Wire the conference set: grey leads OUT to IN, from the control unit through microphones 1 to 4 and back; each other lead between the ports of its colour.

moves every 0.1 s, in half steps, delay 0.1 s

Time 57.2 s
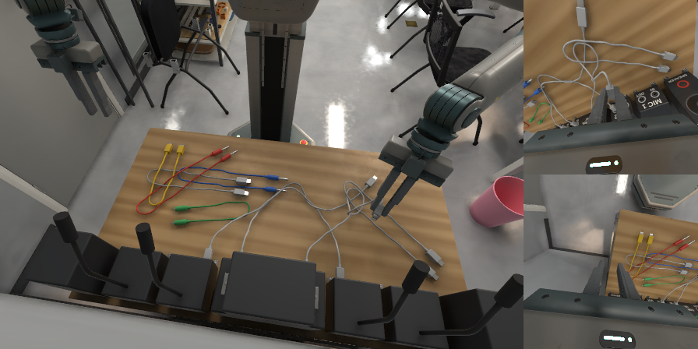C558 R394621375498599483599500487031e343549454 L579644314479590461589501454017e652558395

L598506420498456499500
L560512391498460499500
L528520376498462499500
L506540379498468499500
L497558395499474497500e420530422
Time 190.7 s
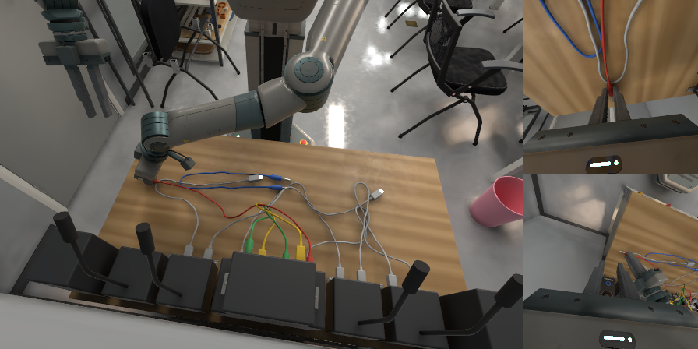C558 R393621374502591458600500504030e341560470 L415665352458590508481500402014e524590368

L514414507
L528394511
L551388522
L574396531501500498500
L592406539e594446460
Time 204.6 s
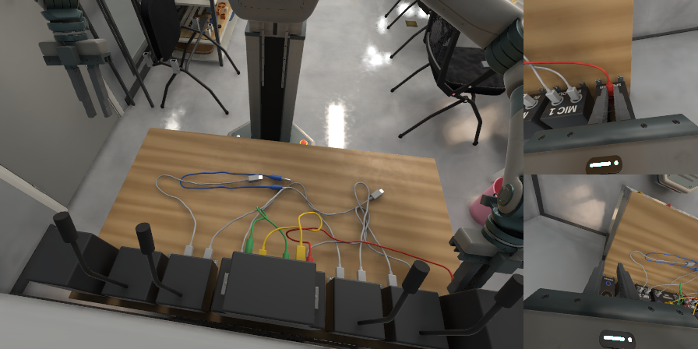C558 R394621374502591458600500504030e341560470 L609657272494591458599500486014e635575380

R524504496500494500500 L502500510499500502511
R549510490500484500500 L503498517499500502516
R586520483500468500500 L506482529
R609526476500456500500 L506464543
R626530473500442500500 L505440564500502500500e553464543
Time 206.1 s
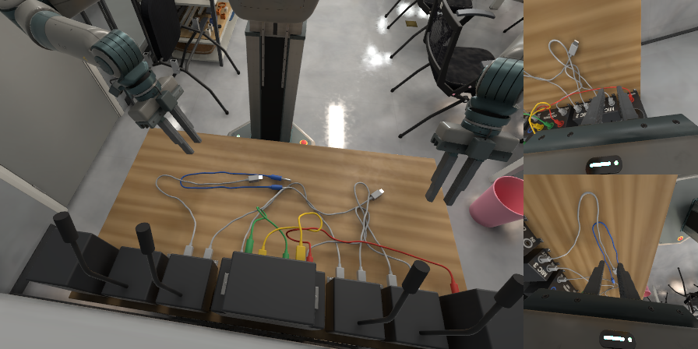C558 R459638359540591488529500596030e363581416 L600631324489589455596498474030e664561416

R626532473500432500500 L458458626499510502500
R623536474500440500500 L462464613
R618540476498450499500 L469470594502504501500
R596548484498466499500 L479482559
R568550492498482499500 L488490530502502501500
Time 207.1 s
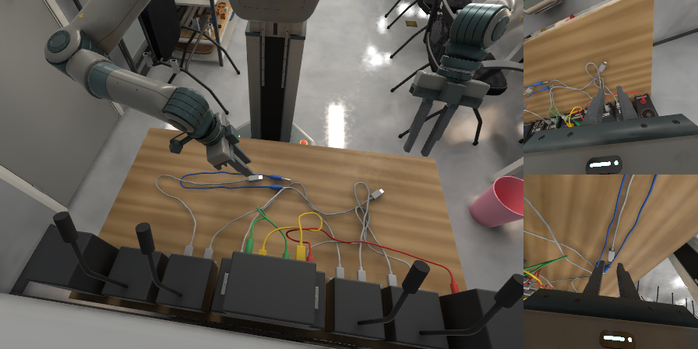C558 R490651353542591507483500599030e390591394 L592624346486589456595499469030e669558428

hold
hold
R496498503
R495498502
hold
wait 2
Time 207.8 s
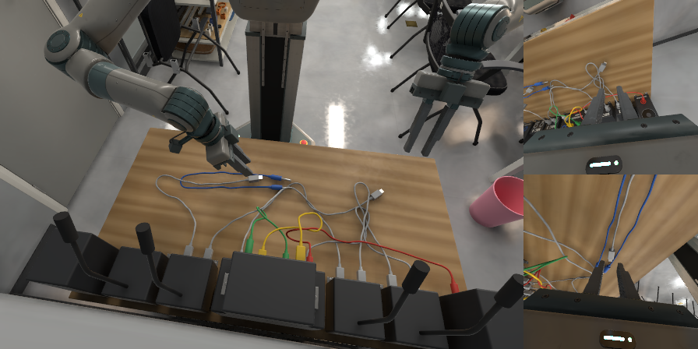C558 R489651353542591507483500599030e389591394 L592624346486589456595499469030e669558428

R501514503
R505534503500498500500
R511558505e518526500
R515568505
R514564504
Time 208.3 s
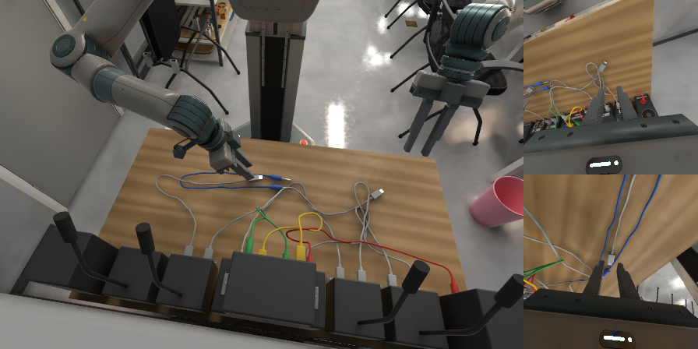C558 R491659353541591508482500598030e391595394 L592624346486589456595499469030e669558428

R513550506
R507528503
hold
hold
R499500502500500500470
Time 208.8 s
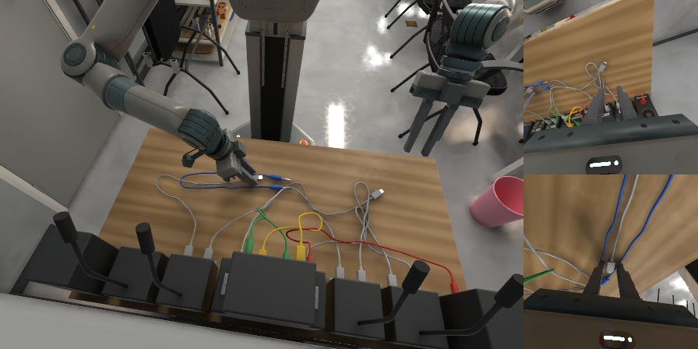C558 R493666353542591508483500598030e394598395 L592624346486589456595499469030e669558428

hold
hold
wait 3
R482480500
R464462496
R440434487498506499500
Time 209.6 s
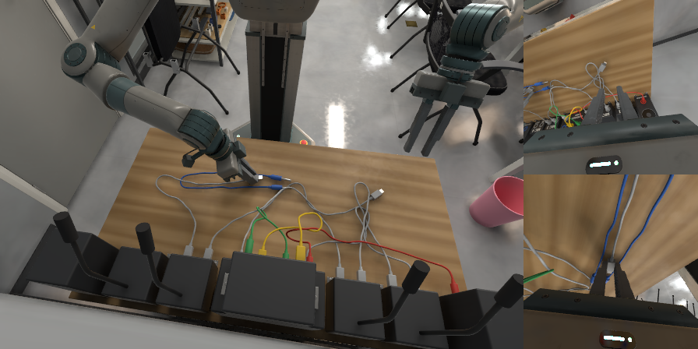C558 R492665353541591508483500598017e392597395 L592624346486589456595499469030e669558428

R424420479500516500500
R413418463500538500500
R415428451500556500500
R420446440500570500500
R428460437500574500500e459474527
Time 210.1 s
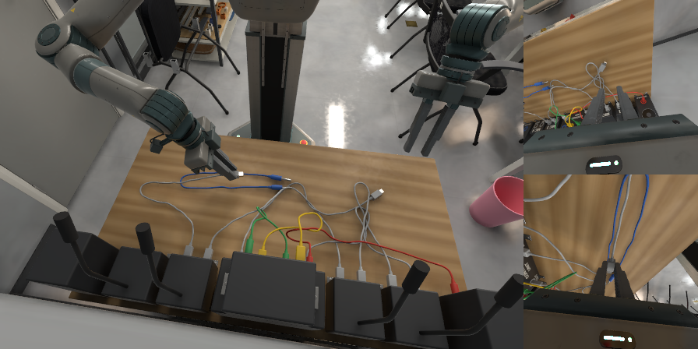C558 R475650346542591497506500600017e379588401 L592624346486589456595499469030e669558428

R432476437500576500500e470482521
R436484439498576499500e475490519
R437494441498578499500e483500516
R438496444498578499500
R438498444500578500500
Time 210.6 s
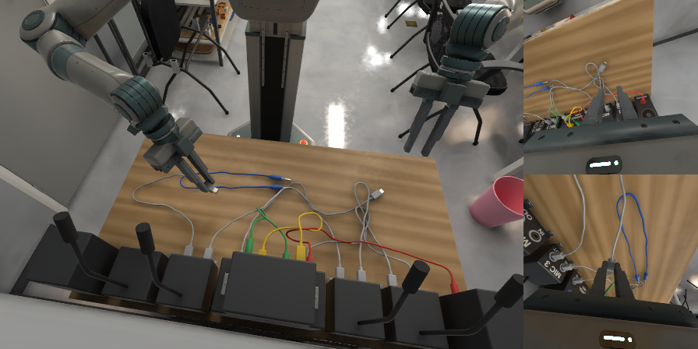C558 R461646332534591475559500581017e374586405 L592624346486589456595499469030e669558428

R438498444500576500500
R439500442500576500500
R437498441500576500500
R432500437498578499500
R430504434498578499500
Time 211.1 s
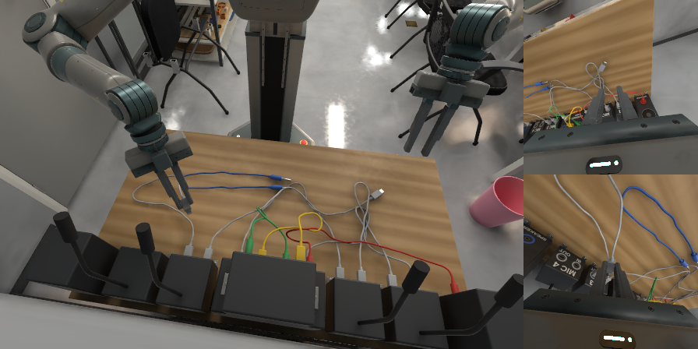C558 R448645319516591461593499536017e376588404 L592624346486589456595499469030e669558428

R438528429499574502500e544516468
R448548427499568502500e556522460
R467562438499548502500
R481558456497528501500
R491538478
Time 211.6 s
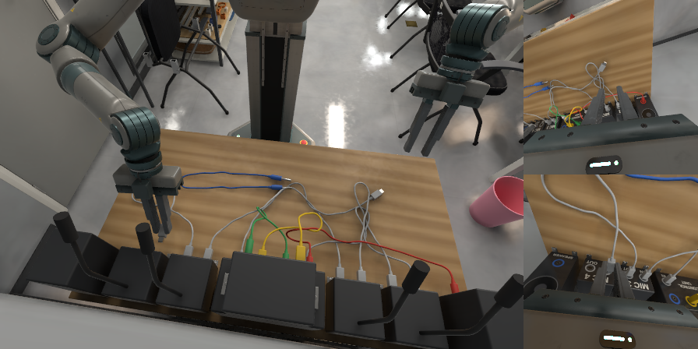C558 R437654304495591458599500488017e386592398 L592624346486589456595499469030e669558428

hold
hold
R499498502
hold
hold
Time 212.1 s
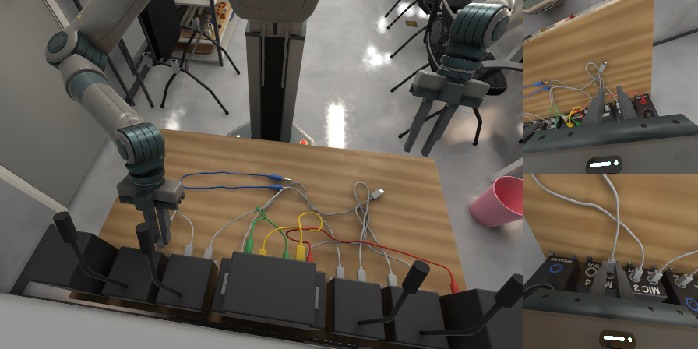C558 R436657302494590457599500486017e386594398 L592624346486589456595499469030e669558428

R503500499503500499500
R504500497503498499500
R501500494
R500498491
R496498489
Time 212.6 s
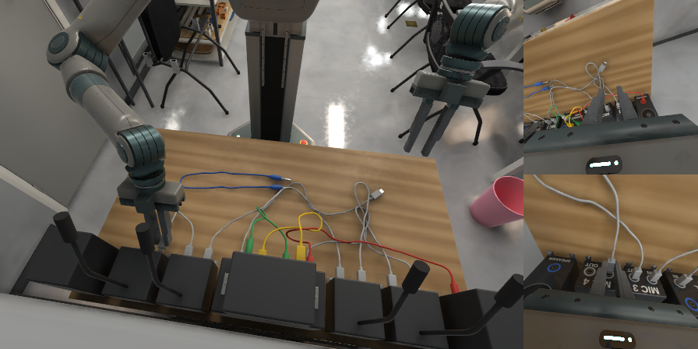C558 R437658301495591458599500487017e388594396 L592624346486589456595499469030e669558428

R496498489
R495498487
R495498482
R493498477497502501500
R493498472
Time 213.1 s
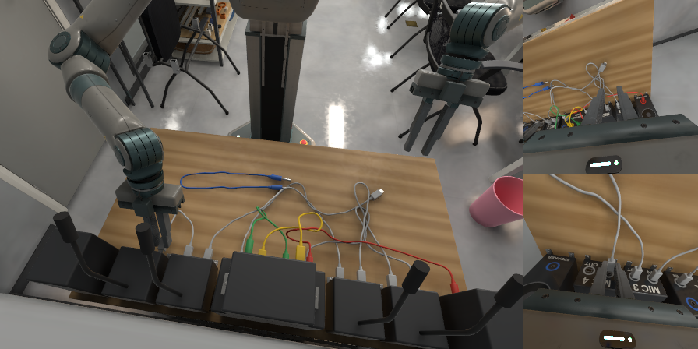C558 R437658301495592460599500487017e389593395 L592624347486589456595499469030e669558427

R493498468
R496500498496500500500
hold
hold
hold
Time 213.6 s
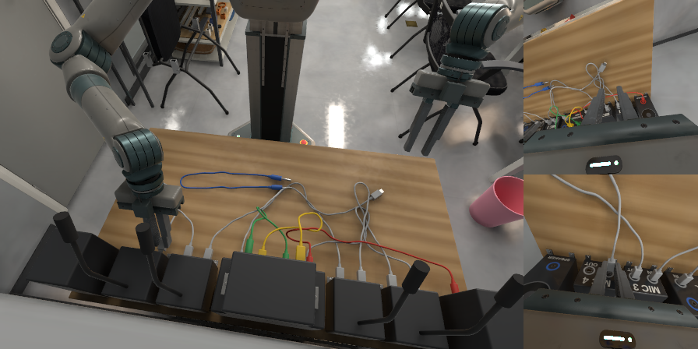C558 R437658301495592461599500487017e389593395 L592624346486589456595499469030e669558427

hold
R498498495
R497496496496502500500
R498496499
R499496502
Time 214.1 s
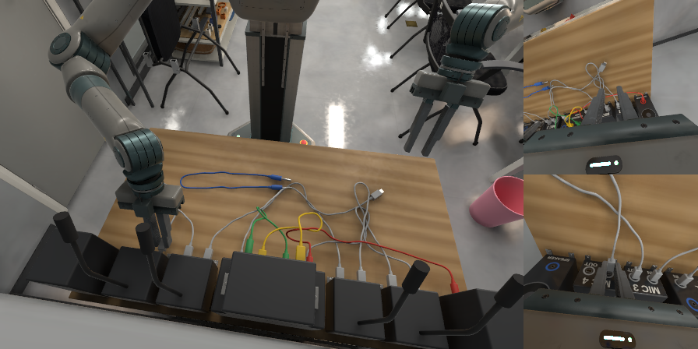C558 R437658301495592460599500487017e389594395 L592624346486589456595499469030e669558427

R498496504496500500500
hold
hold
hold
hold
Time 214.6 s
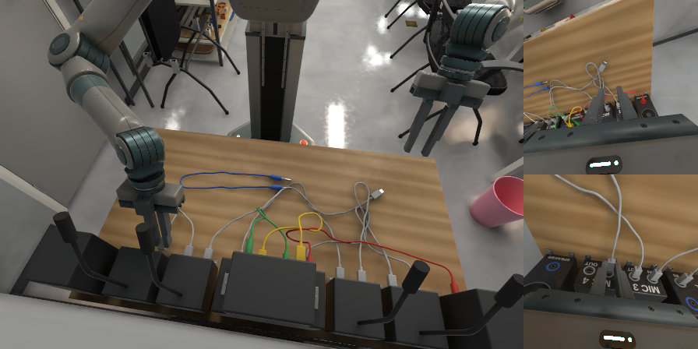C558 R437658301495591459599500487017e388594396 L592624346486589456595499469030e669558428

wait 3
R498498504
hold
hold
R496498503
R495498506
hold
R496498503497502501500
R495498496
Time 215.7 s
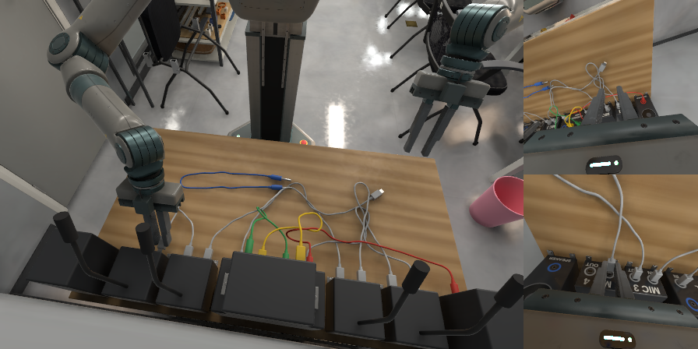C558 R436658301495591458599500486017e387594397 L592624346486589456595499469030e669558428

R497498492
R497498488500500500500
R497496488
R495498487
R496498485
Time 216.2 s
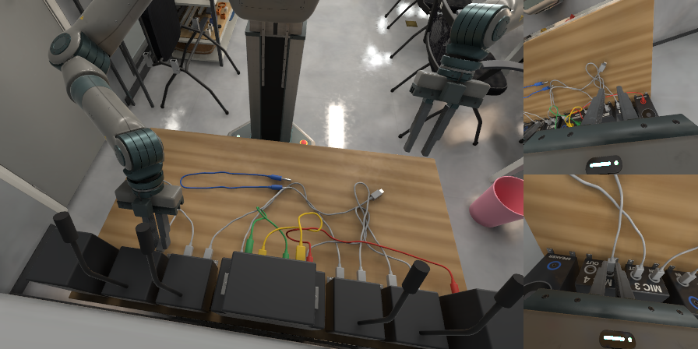C558 R436657299494591459599500486017e389594396 L592624347486589456595499469030e669558428

R495498482
R495498482
R495498478
R494500475
R493500472
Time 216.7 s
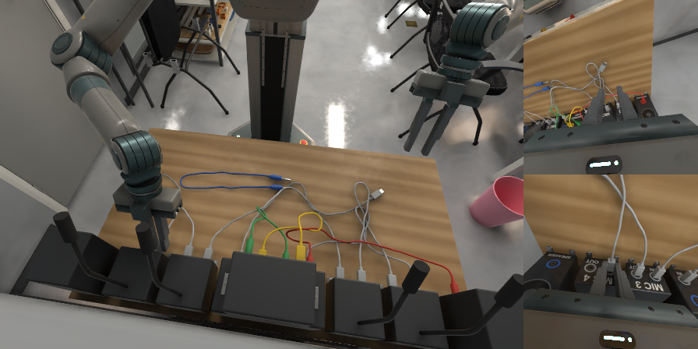C558 R436657297494591460599500486017e391593394 L592624347486589456595499469030e669558427

R493500472
R498500499497500501500
hold
R497500501496500500500
hold
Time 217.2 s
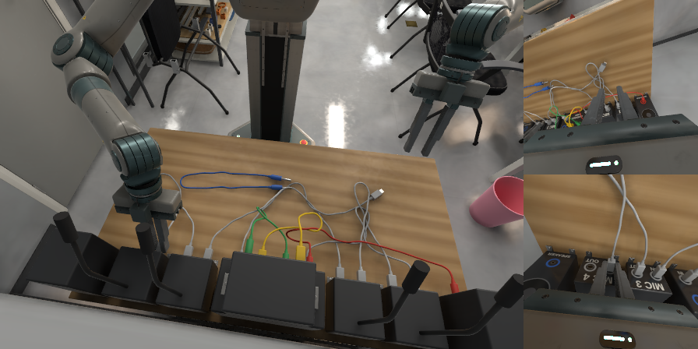C558 R436657297494591460599500486017e391593394 L592624346486589456595499469030e669558427

hold
hold
R497498501496500500500
R498498504
hold
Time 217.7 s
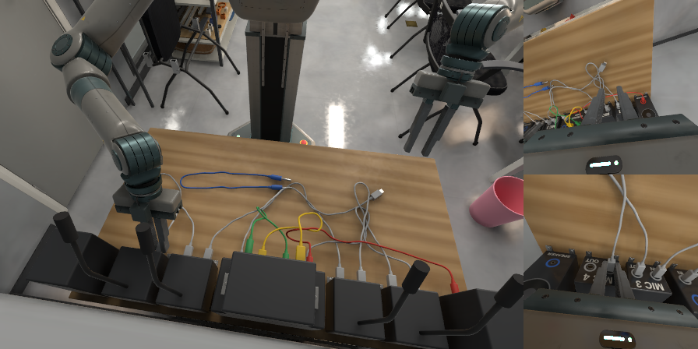C558 R436658297494591458599500486017e390594395 L592624346486589456595499469030e669558428

hold
hold
hold
R497498505500500500510
hold
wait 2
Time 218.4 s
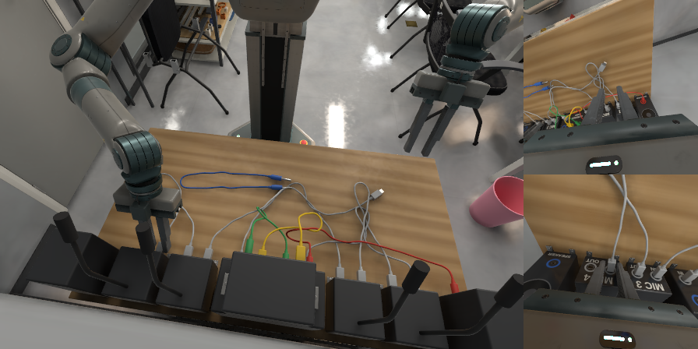C558 R436657298494591458599500486027e389594395 L592624346486589456595499469030e669558428

R501496503
R502484514
R505466531500500500497
R510444553500498500500
R520430569500494500500
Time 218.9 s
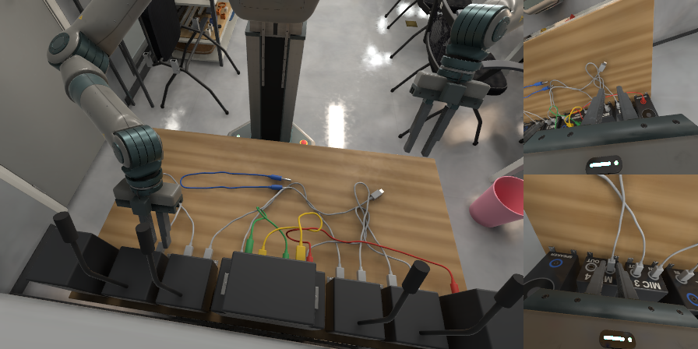C558 R437653302494590458599500486024e387593397 L592624346486589456595499469030e669558428

R545434579500478500500
R571450580501458498500e474480512
R589472573501442498500e483486508
R595488565503434499500
R594498558502430501500
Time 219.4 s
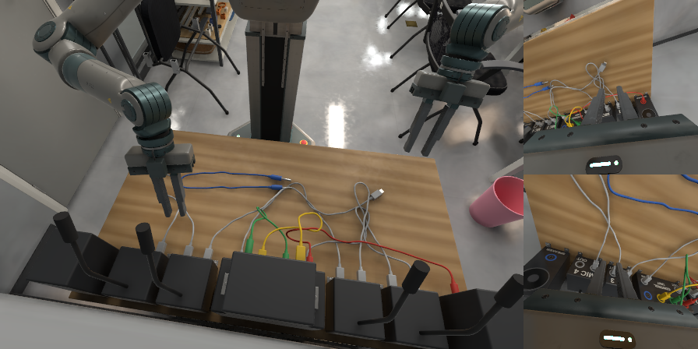C558 R451644318506590458599500515024e381589400 L592624346486589456595499469030e669558428

R591500552500428500500
R587502550501428498500
R583502548501428498500
R582500547501428498500
R582498547501430498500
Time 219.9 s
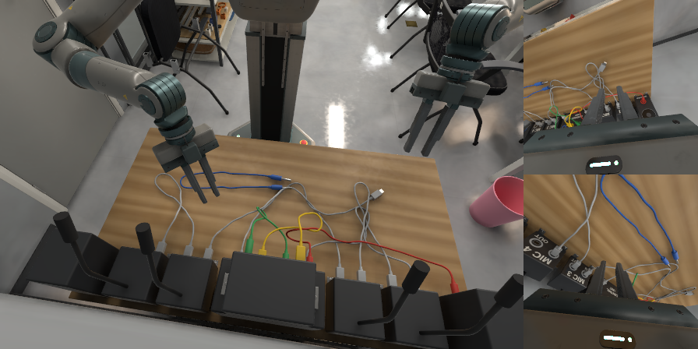C558 R472644329528591469574500568024e382589399 L592624346486589456595499469030e669558428

R582500547500430500500
R585500549500430500500
R588500553500428500500e542494467
R593500555501430498500e551496462
R600506556501434498500e561500460
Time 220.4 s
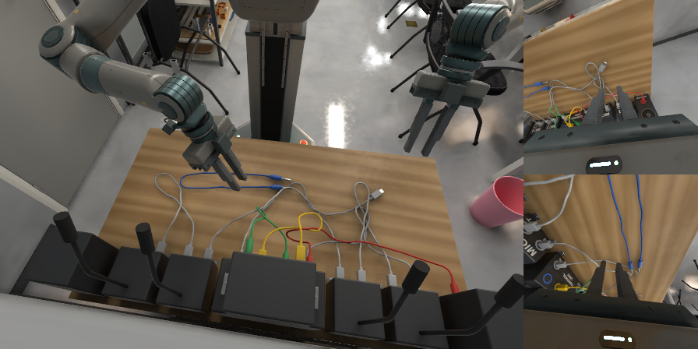C558 R489644338539591486534500594024e390588393 L592624346486589456595499469030e669558428

R601514557501440498500
R586526543500458500500
R561538529500476500500
R533532515
hold
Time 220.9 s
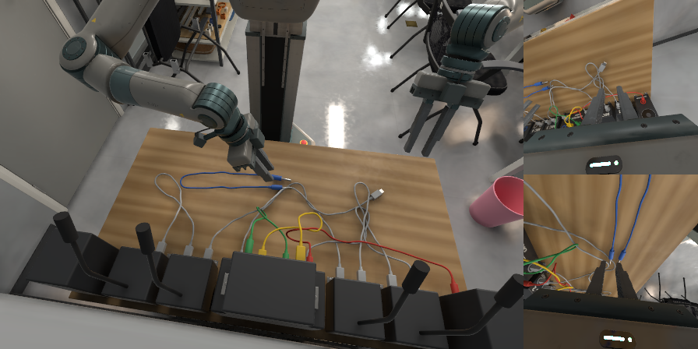C558 R506651346542591498506499600024e402592387 L592624346486589456595499469030e669558427

R501502503
hold
hold
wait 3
R498498499
hold
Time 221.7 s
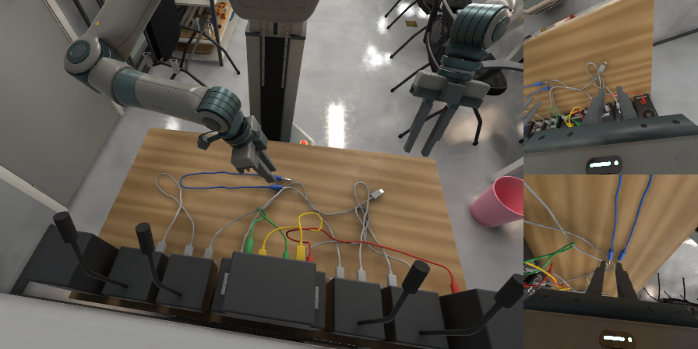C558 R506651346542591498506499600024e402592387 L592624346486589456595499469030e669558428

hold
hold
R504514502498500499500
R506532501
R513558502
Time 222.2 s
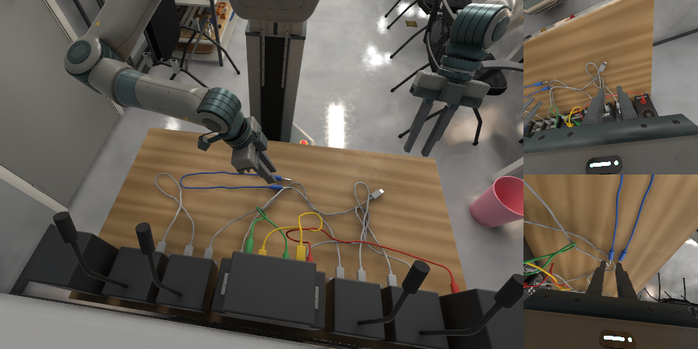C558 R507654346542591498506500600024e403594387 L592624346486589456595499469030e669558427

R515568501
R517566501
R515550501
R508528502
hold
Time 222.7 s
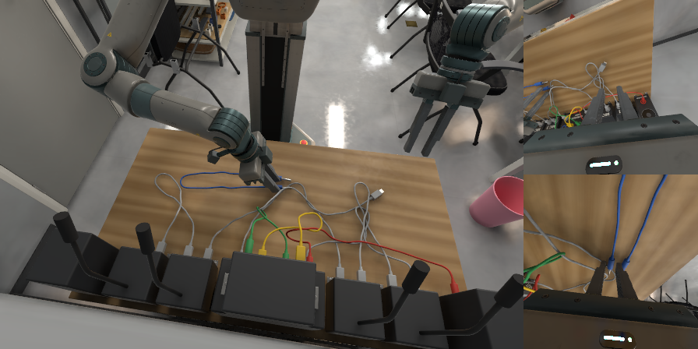C558 R510666345542591498506500600024e407600388 L592624346486589456595499469030e669558427

hold
R498498504498500499476
hold
hold
hold
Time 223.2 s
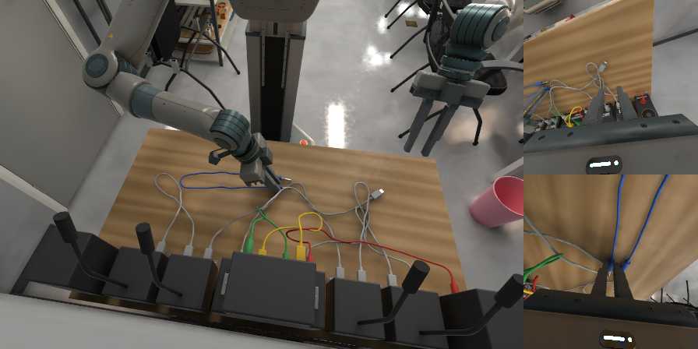C558 R510666346543590497506501600013e407601389 L592624346486589456595499469030e669558427

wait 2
R486484502
R470466503
R445442503502504501500
R429426504503512499500
R418418501507530499500
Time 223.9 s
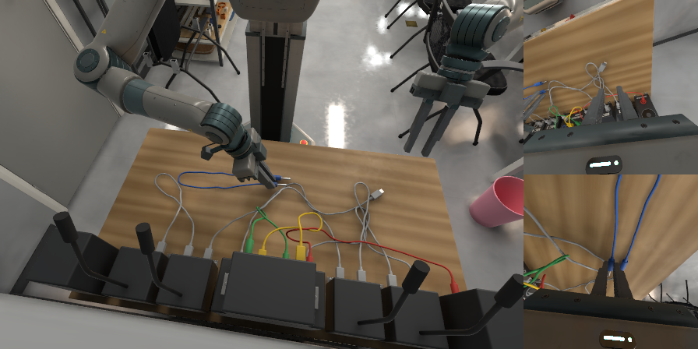C558 R501656346542590496510500599013e400597390 L592624346486589456595499469030e669558427

R411422500510548498500e423456528
R414432495513562495500
R418442490513566495500
R430452480514568493500
R440458467512568493500
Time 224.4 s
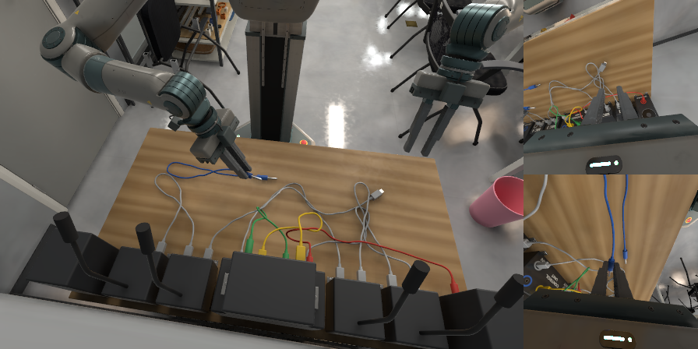C558 R484643343541590485553490584013e385589397 L592624346486589456595499469030e669558428

R458466449511568490500
R474476437510568489500
R489484429510568489500
R497490426508568488500
R503490424506568487500
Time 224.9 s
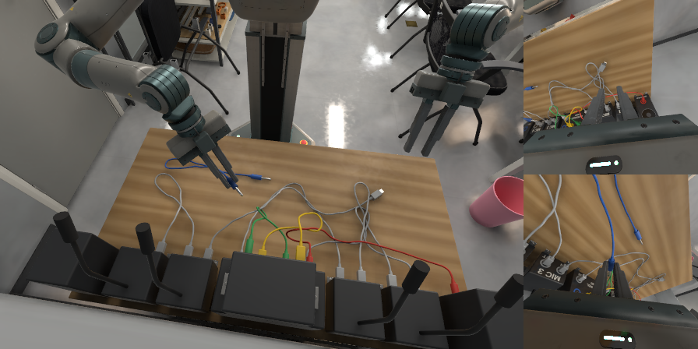C558 R480639331538589473583480551013e385590397 L592624346486589456595499469030e669558428

R504490422504570486500
R506492417502570486500
R509498411500570487500
R518512407500566487500e567520465
R525522406497558488500
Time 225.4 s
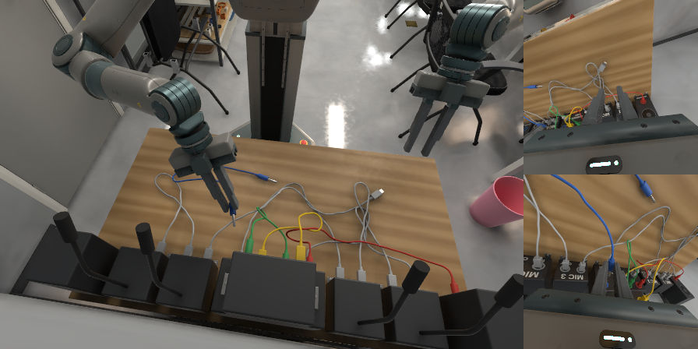C558 R482639310528586457595469499013e395594391 L592624346486589456595499469030e669558428

R527526420497540492500
R524524440497522496500
R513514468
R504506486498502499500
R498500499
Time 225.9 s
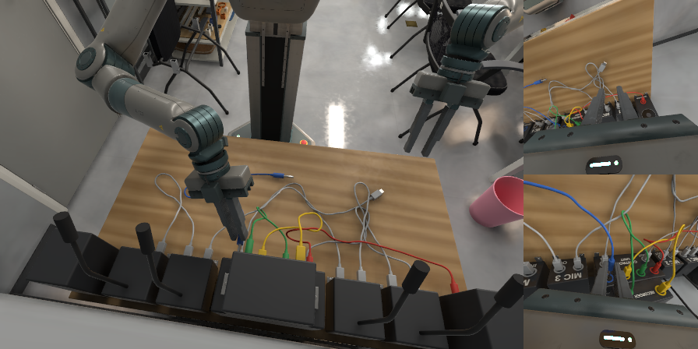C558 R486643299524585453593466486013e406596387 L592624346486589456595499469030e669558428

hold
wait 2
R500496500501498498500
R499496497503498499500
R498496495
R497496492
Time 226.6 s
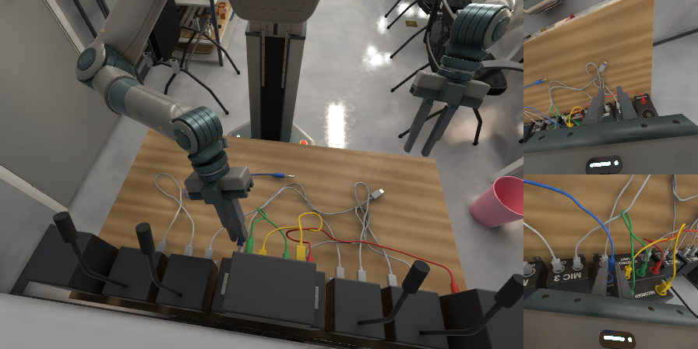C558 R486643299525585453593466487013e406596386 L592624346486589456595499469030e669558428

R498496490
R497496488
R497498488
R497498488
R497498488
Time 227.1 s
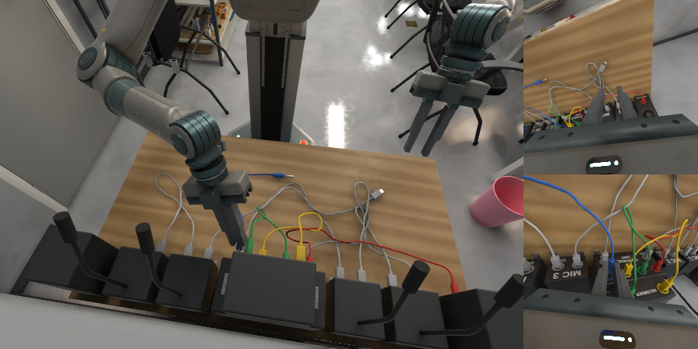C558 R486643296525585454593466487013e408595386 L592624346486589456595499469030e669558428

R497496488
R497496488
R496496485
R495496482
R495496482
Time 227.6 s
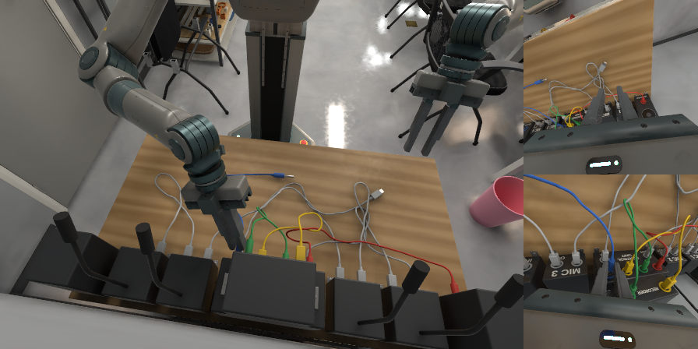C558 R486643293525586455593466487013e409595385 L592624346486589456595499469030e669558428

R497496483
R496496480
R496498476
R495498473
R495498473
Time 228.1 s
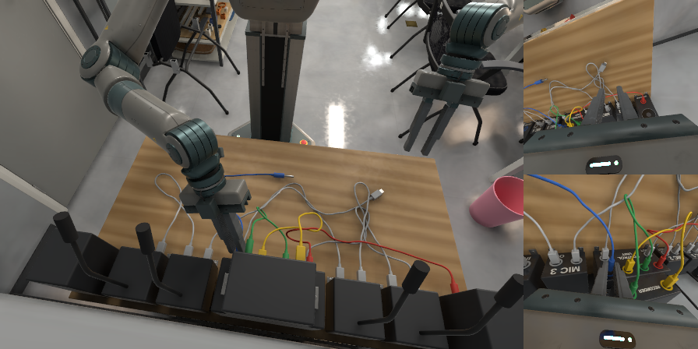C558 R485643291525586456593466487013e411594383 L592624347486589456595499469030e669558427

R495498478
R494496475
R495496473
R493496468
R493496463
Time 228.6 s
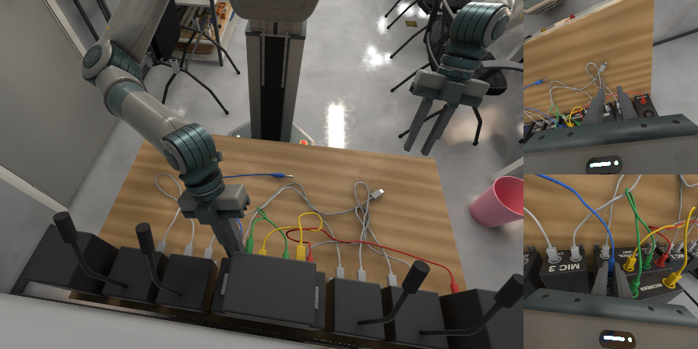C558 R485643290525587457593467487013e413593382 L592624347486589456595499469030e669559427

R498502499500500500500
R498502499
hold
hold
hold
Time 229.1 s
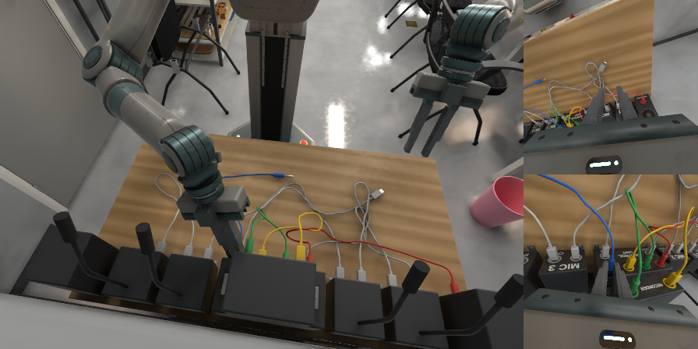C558 R485643290525588459593467487013e413593382 L592624346486589456595499469030e669558427

hold
R499502502
R499502506
R501502507
hold
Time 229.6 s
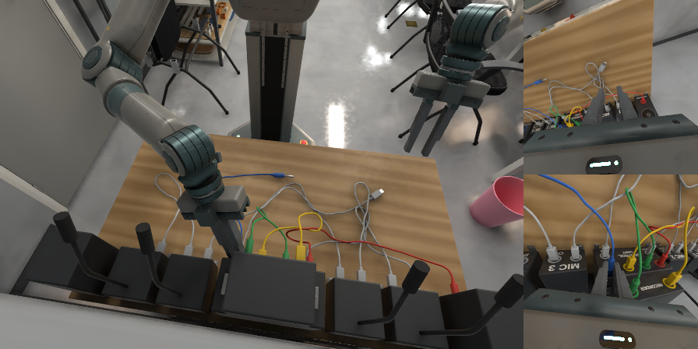C558 R485643290525587458593467487013e412593383 L592624346486589456595499469030e669558427

hold
R498496504500500500500
hold
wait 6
R498498504500500500511
hold
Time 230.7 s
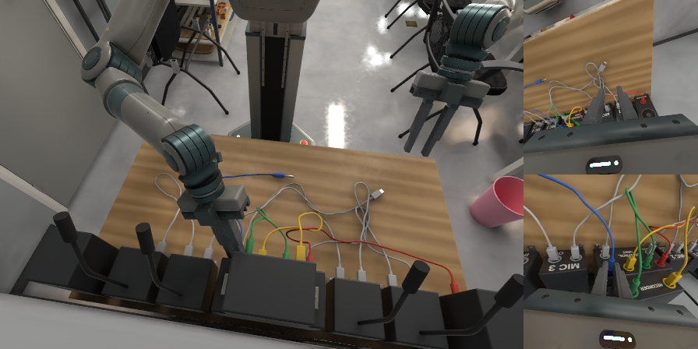C558 R485643290525587458593467487013e412593383 L592624346486589456595499469030e669558428

R498498504500500500505
R496488509
R491472520
R482444533
R474418545
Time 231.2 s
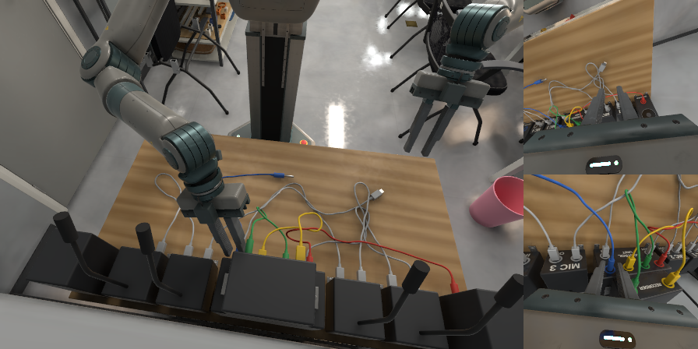C558 R485641292525587458593467487027e409592383 L592624346486589456595499469030e669558428

R469396552499490502500
R466386557500474504500
R473394567500456509500
R486412582499442511500e449442509
R506452591498434514500e462464511
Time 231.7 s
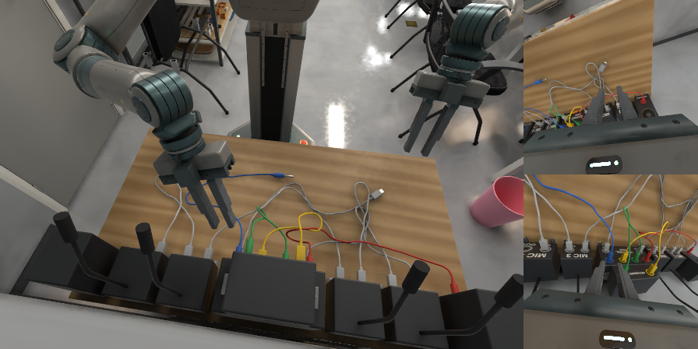C558 R479620303528588461595470502027e398582386 L592624346486589456595499469030e669558428

R525496596498428514500
R541534595495426515500
R548552589494428513500
R550554586492428512500
R548554585490428511500
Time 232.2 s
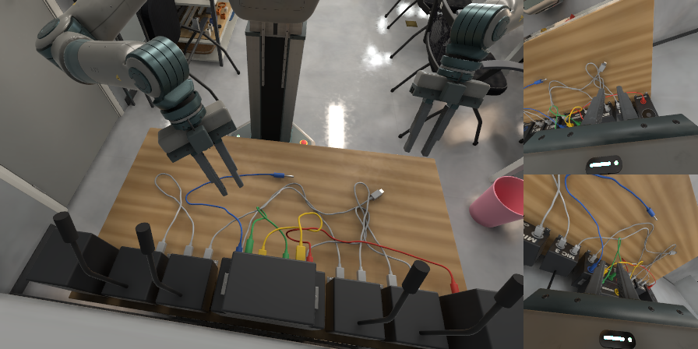C558 R485622322536590474584481551027e394583388 L592624346486589456595499469030e669558428

R548554587489428510500
R548554587488428507500
R550556590487430505500
R552560595487430505500
R556566597487434505500e516534503
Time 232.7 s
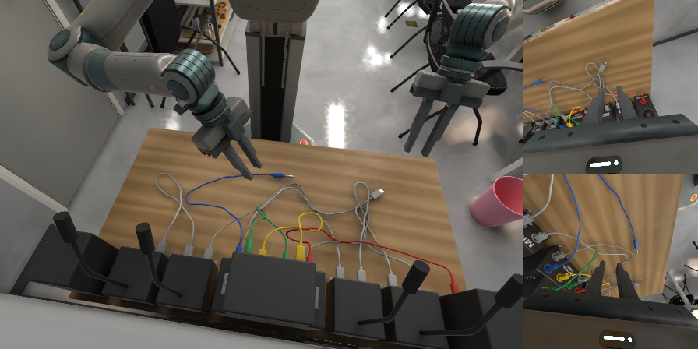C558 R497635343540591488542493590027e396590389 L592624346486589456595499469030e669558428

R557570595488440503500
R553570576491456500500
R542568551496474500500
R527550526
R513528510
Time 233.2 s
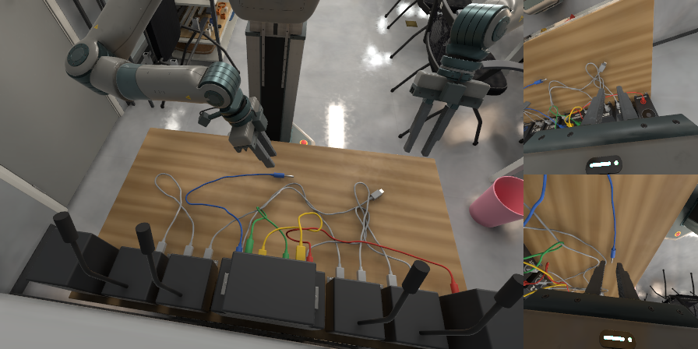C558 R508649357542591495513500599027e401598390 L592624346486589456595499469030e669559428

R503508504
R499500502
hold
hold
R500508500
R503526499500498500500
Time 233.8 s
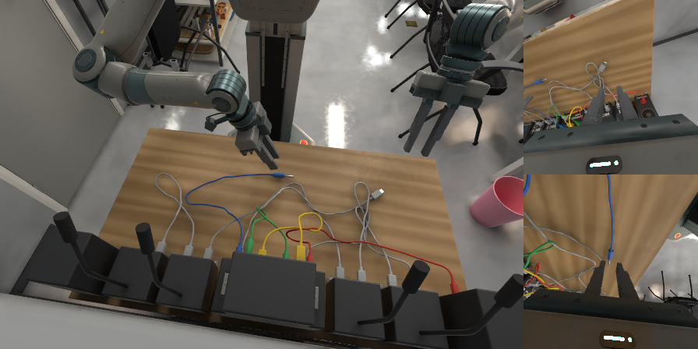C558 R509651357542591495513500599027e401599390 L592624346486589456595499469030e669559427

R510548498
R514566498498496499500
R515568496
R514558498
R509536500
